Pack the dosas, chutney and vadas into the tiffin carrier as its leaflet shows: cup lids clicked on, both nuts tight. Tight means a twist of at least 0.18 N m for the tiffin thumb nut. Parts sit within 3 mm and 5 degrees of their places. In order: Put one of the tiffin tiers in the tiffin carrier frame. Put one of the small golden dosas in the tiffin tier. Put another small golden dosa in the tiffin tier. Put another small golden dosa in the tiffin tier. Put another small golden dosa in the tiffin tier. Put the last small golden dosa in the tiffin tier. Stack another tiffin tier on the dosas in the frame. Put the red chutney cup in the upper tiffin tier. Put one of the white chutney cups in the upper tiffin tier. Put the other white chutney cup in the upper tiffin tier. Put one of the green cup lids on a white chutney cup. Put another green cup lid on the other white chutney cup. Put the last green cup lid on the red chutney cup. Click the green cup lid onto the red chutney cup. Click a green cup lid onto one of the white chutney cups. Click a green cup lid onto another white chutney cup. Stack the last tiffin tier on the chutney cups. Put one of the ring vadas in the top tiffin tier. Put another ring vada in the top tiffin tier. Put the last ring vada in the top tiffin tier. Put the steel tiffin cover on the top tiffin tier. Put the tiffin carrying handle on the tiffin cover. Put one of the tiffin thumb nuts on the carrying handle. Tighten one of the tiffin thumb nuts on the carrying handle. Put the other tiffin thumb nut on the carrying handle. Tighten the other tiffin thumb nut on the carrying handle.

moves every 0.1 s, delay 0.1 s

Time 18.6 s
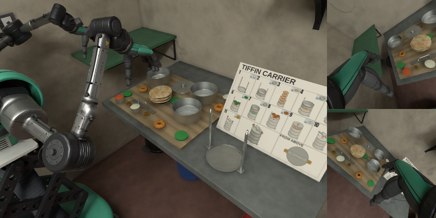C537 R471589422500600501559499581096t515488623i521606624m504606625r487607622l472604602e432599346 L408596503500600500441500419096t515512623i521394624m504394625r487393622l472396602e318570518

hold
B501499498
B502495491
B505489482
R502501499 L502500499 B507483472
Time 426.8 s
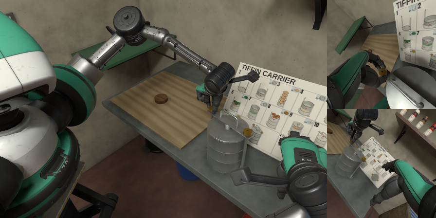C537 R556606331514592536534461586096t515488623i521606624m504606625r487607622l472604602e468600275 L531624412500600504506504400018t516469623i524437625m506436625r490460562l479461556e468552434

L498499502500529500500t502473490i497516495r500500497l500500498
L498499502500522500500t500475490i498515495m500512495l500499498
L499499502500532501500t498478492i498512496m500509496r500499498l500499498
L499500502500546501500t497482494i498509497m500507497
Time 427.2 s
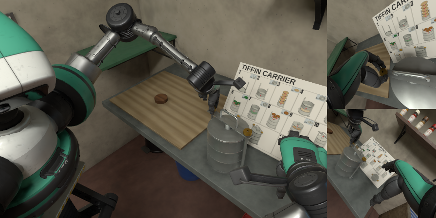C537 R556605331514592536534461586096t515488623i521606624m504606625r487607622l472604602e468600275 L531623412502600504462504407018t518470624i524437625m506438625r491460559l479460553e461552443

L498500502500555500500t497484495i498508498m500506498r499499498l500499499
L498500502499557500500t498486496i499507498m500505498r499499499l500499499
L499500502500557500500t497487496
L499500502500556500500t497488497r500498499
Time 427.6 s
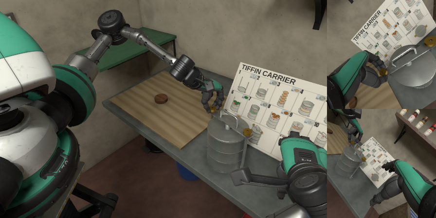C537 R556605331514592536534461586096t515488623i521606624m504606625r487607622l472604602e468600275 L531623413503600502411503454019t517470624i524436626m506437625r490459557l478459552e447561460

L500500501500553499500
L500500502499548499500t498490497i499507498m500505498
L500500502499531499500t500496499i499502499m500502499r500501500
L500500501499511500500t501500500i500499500m500499500
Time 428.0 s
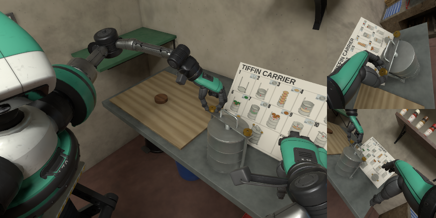C537 R556605331514592536534461586096t515488623i521606624m504606625r487607622l472604602e468600275 L531623413504600500404503526019t515470624i524437626m506436625r490457556l478459551e436577469

L500500501500486500500t501501500i500499500
L500500501500465500500t500502500i500498500m500498500e507488496
L499500500500453500500t500502500i500498500m500498500
L499500499500448500500t500503500i500497500m500497500
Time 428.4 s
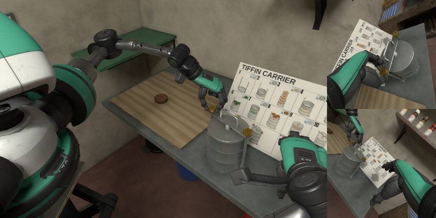C537 R556605331514592536534461586096t515488623i521606624m504606625r487607622l472604602e468600275 L531623413504600500401504515023t516472624i525434626m506434625r490458556l478459551e437577469

L500499499500445500500
L501499499501442500500t500501500i499498500
L501499499501441500500r500501502l500500502
L500499498501441500500t499500500i499500500r500501506l500501503
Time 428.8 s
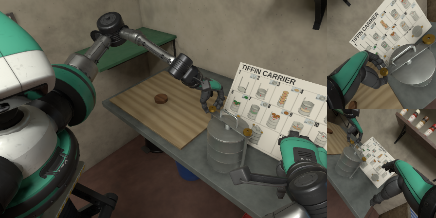C537 R556605331514592536534461586096t515488623i521606624m504606625r487607622l472604602e468599276 L531624413503600502418503442029t516474624i525431626m506431625r490458556l478459551e449559458

L500499498500441500500t499495500i500507500m500505500r500501509l501502508
L500500498500442500500
L500500498500452500500t500501500m500505500r500500504
L500500499500473501500t501493498i499503498m500502498r500500501l500500501
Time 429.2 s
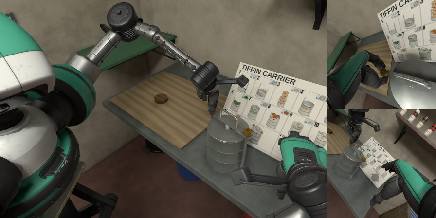C537 R556605331514592536534461586096t515488623i521606624m504606625r487607622l472604602e468599275 L531623413502600504487504401023t514473625i524436626m506435625r490460565l479461558e465551438

Lt502483495i498508497m500506497r500500497l500500498
Lt502478493i498510496m500508496
Lr500500497l501500497
L499499500500510500500t503477492i498512496m499509496r500500497e495502509
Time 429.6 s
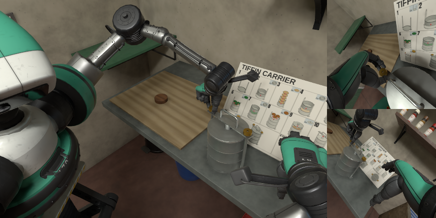C537 R556606331514592536534461586096t515488623i521606624m504606625r487607622l472604602e468599275 L531624412500600504510504401019t514471624i524436625m506437624r490460563l479461558e469552433

L499499501500532500500t503475491i498513496m499511496l501499498
L498499501500550500500t503473490i498515495m499512495r500500497l500500498
L498499502500557500500t502477492i498512496m500509496r500500497l500500498
L498500501500558501500t502476491l500500498
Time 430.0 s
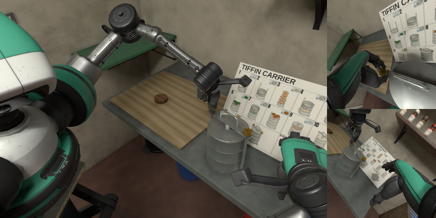C537 R556606331514592536534461586096t515488623i521606624m504606625r487607622l472604602e468600275 L531624412501600504472504404018t516470624i524437625m505438624r490460561l479460555e463552441

L499500501500559501500t501478492m500508497r500499497l500499498
L499500501500558500500t499480493i498511496m500507497l500499498
L499500501499557499500t499481493
L499500501499555500500t499482494i498511497m500507497r499499499l500499499
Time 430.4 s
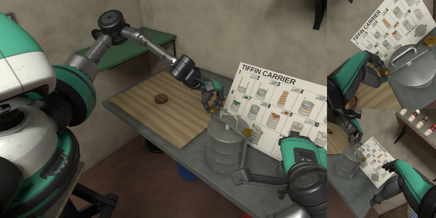C537 R556606331514592536534461586096t515488623i521606624m504606625r487607622l472604602e468600275 L531624413503600502411503455018t517470624i524436625m505438624r490459557l479459552e447561460

L500500501500553500500t499482494
L500500501500548499500t499485495i498510497m500506497
L500500501499531499500t500494499i499504499m500503499r501500500
L500500501499511500500t501500500i500499500m500499500l500501500
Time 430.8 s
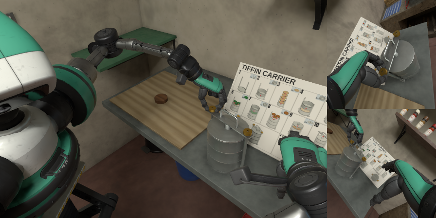C537 R556605331514592536534461586096t515488623i521606624m504606625r487607622l472604602e468600275 L531624413503600500404503527018t515469624i524436625m505437624r490458556l478459551e436577469

L500500501499485500500t501501500i500499500
L499500500500465500500t500501500i500498500m500498500e508487495
L499500500500453500500t500502500i500498500m500498500
L500499499500448500500m500498500
